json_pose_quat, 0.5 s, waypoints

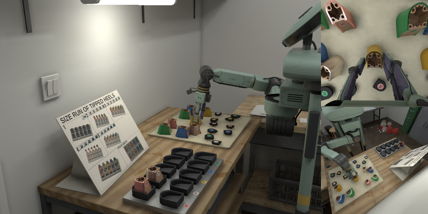R 666 -213 900, 17 1 -98, 5 -100 0, 49. Base. Camera 82 1337 1451, 44 -85 -29, -89 -46 -2
{"arm": {"position": [0.666, -0.213, 0.900], "rotation": [0.003, -0.996, -0.023, -0.087], "gripper": 0.049}, "base": [0.000, 0.000, 0.000]}

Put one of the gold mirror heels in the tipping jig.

{"arm": {"rotation": [0.003, -0.996, -0.023, -0.090], "gripper": 0.031}}
